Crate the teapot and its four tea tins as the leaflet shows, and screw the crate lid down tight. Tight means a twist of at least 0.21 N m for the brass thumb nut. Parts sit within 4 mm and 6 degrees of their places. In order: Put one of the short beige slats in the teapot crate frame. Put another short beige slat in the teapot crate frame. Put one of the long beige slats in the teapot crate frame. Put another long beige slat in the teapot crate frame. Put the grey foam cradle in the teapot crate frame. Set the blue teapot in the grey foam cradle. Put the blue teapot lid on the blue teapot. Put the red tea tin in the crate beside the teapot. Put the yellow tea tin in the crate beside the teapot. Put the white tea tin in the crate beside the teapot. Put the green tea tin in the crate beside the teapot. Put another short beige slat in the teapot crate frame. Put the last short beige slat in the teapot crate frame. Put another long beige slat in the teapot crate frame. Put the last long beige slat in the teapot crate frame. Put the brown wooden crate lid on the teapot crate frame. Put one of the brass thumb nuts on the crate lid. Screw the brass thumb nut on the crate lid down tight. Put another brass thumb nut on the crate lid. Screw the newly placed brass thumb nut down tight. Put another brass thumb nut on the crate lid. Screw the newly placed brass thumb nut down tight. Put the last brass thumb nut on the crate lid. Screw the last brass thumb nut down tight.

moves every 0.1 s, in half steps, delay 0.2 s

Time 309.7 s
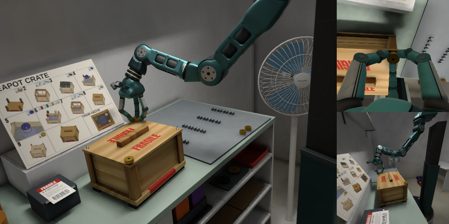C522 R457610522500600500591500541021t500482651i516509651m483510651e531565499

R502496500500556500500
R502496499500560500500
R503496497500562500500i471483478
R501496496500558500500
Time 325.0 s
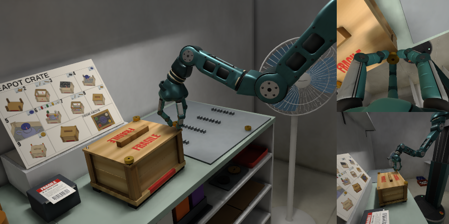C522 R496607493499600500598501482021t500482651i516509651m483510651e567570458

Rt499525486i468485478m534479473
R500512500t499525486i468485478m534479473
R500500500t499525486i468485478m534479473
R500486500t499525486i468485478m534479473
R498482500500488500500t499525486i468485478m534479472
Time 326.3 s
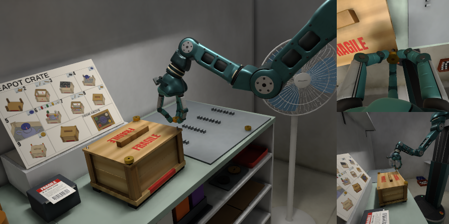C522 R495602493500600500597500524021t500482651i516509651m483510651e565566463

R502490500500464500500t499525486i468485478m534479472
R500492500498464500500t499525486i468485478m534479472
R500490500498464500500t499525486i468485478m534479472
R500490502500464500500t499525486i468485478m534479472
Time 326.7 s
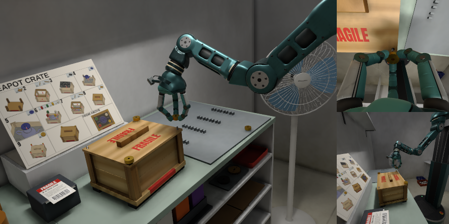C522 R496600493500600500589500546021t500482651i516509651m483510651e563563466

R500490500500464500500t499525486i468485478m534479472
R500492500500470500500t499525486i468485478m534479472
R500494500500478500500t499525486i468485478m534479472
Rt499525486i468485478m534479472
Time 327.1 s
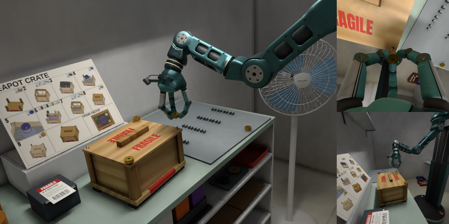C522 R496598493500600500574500568021t500482651i516509651m483510651e560559468

R500498500498496500500t499525486i468486478m534479472
Rt499525486i468486478m534479472
R500500500500500500500t499525486i468486479m534479472
R500502500t499525486i468486479m534479472
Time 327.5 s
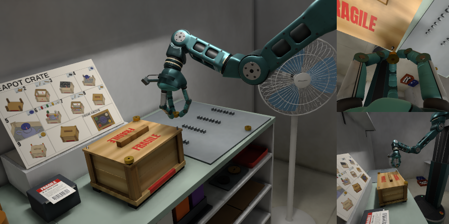C522 R496598493500600499568501573021t500482651i516509651m483510651e559558469

R500522498501500502500t499525486i468486479m534479472
R501542496t499525486i468486478m534479472
R503544497501500502500t499525486i468486478m534479472
R500530498t499525486i468486479m534479472
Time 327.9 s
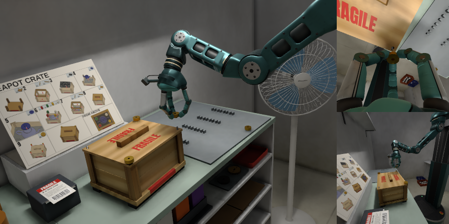C522 R496601493499600500568501573021t500482651i516509651m483510651e560560468

R500516500t499525486i468486479m534479472
R498508500t499525486i468486479m534479472
R498504500t499525486i468486479m534479472
Rt499525486i468486479m534479472
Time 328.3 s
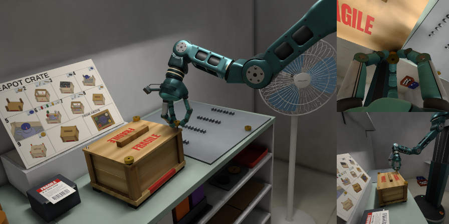C522 R495607493498600500568501573021t500482651i516509651m483510651e561561467

R500502498t499525486i468486479m534479472
R503502497t499521489i473488483m530481477
Rt499521489i473489483m530481477
R504502501t499524487i470487480m534479472
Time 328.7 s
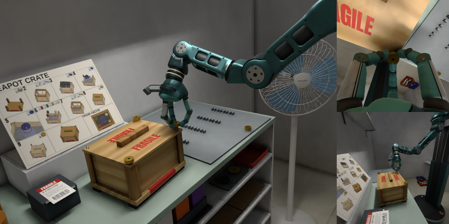C522 R495607492498600501568501573021t500482651i516509651m483510651e561561467

Rt499524487i470487480m534479472
R501500502t499524486i470487480m534479471
R500500502t499524486i470487480m533479473
R497500503t499522488i472488482m531480475
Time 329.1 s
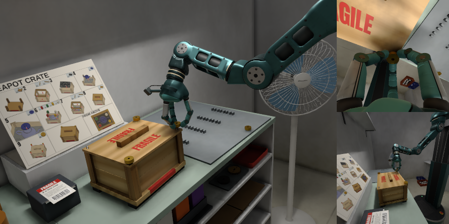C522 R496607492498600500568501573021t500482651i516509651m483510651e562562467

Rt499517492i477492488m526483482
R498500501t499517492i477492488m526483481
R498504500t499520490i474490485m530481477
R500508500t499523487i471488481m533479473
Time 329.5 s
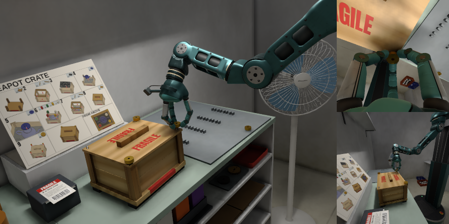C522 R496607493498600500568501573021t500482652i516509651m483510651e562561467

R500510500t499526485i468486478m535478470
R500508500500504500500t499521489i473489484m531480476
R500504500500526500500t499517491i477492488m525483482
R500502502500552500500t499520490i474490485m528481479
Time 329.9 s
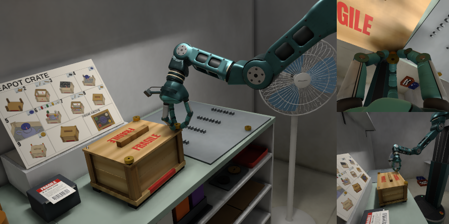C522 R496609492498600500571501571021t500482652i516509651m483510651e562562467

R500502502500566500500t499523487i471488481m533479473
R500502502502568500500t499525485i468486478m535478469
R500502502502568500500t499525485i468486478m535478469
R500502502501568502500t499523487i470487481m532479474
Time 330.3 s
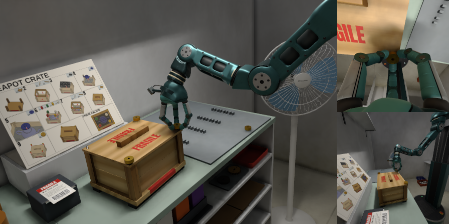C522 R496609493499600501593501538021t500482651i516509651m483510651e566567463

R500502502500570502500t499524487i470487480m532479474
R500502502500566500500t499521488i473489483m530481477
R500502502500542500500t499521489i473489484m529481478
R500502502502518500500t499518491i476491487m527482481
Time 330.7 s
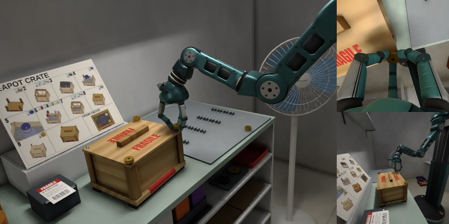C522 R496609493499600502599501485021t500482651i516509651m483510651e568571457

Rt499521488i473489483m531480475
Rt499524486i470487480m534478471
Rt499521489i474488484m530481477
Rt500508496i489495495m513492493
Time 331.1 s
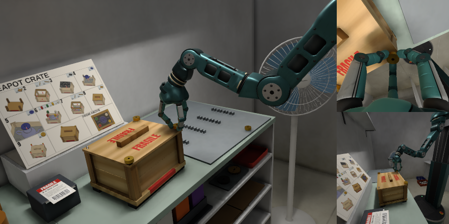C522 R496609493498600502598502481024t500481652i517510652m482511652e569571456

Rt500499500i501500500m500500501
Rt500499500m499500500
Rt500498500i501501500m499501500
Rt500498500i502501500m499501500
Rt500494500i505503500m497502500
Rt500492500i507504500m493504500
Rt500493501m492505500
Rt500495501i504502501m496502501
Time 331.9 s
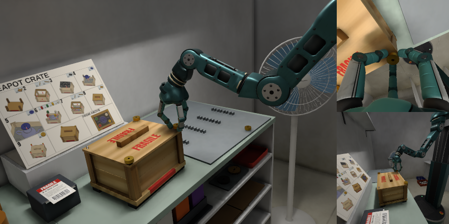C522 R496609493499600502598502481032t500476652i521512652m479512652e569571457

R502498499
R513498495499500498500
R527498492497500497500m501500500
R524498493i501500500
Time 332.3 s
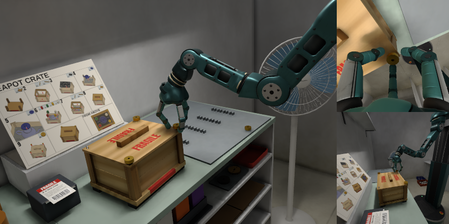C522 R496609493499600502598502481044t500470653i525515652m473515653e569572456

hold
Rt500504499
hold
R504500499t500506498
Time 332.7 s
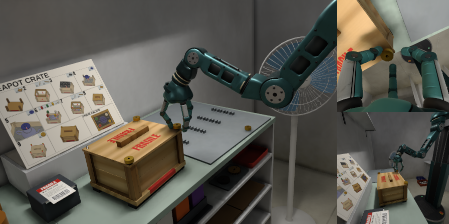C522 R500609492500600501598501481047t500466654i526515653m474515653e571573456

R508500508
R512500519t500507498
R522500521t500508498
R531500515t500508498
R538500503t500508498
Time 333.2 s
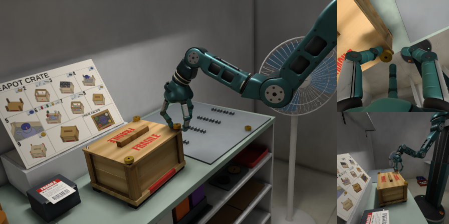C522 R501609494500600501598501481046t500467653i526515653m474515653e572573457

R538500488t500508498
R527500471t500506498
R512500464t500500499
R496500462t500496501
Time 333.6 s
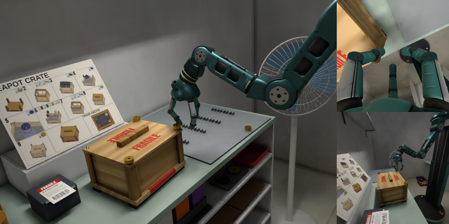C522 R508609494500600501598500481041t500474651i526515653m474515653e577576455

R483502467t500495502
R472502479t500496502
R465502492t500495502
R465500508
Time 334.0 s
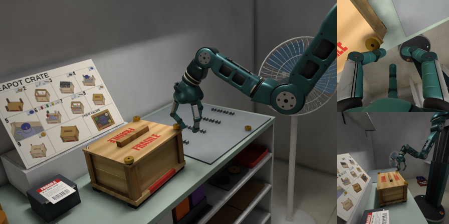C522 R507609487500600501598500481042t500473652i526515653m474515653e576577452

R468500521500500500500t500493502
R479500530t500493502
R491500537t500494501
R505500540
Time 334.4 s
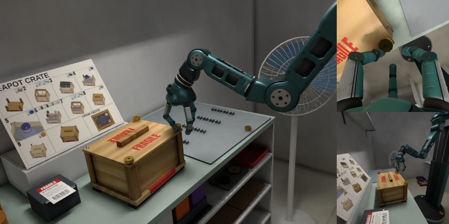C522 R500609487500600500598500482044t500470653i526515653m474515653e571573454

R514500536
R523500526t500503499
R527498515t500504499
R531500499t500505499
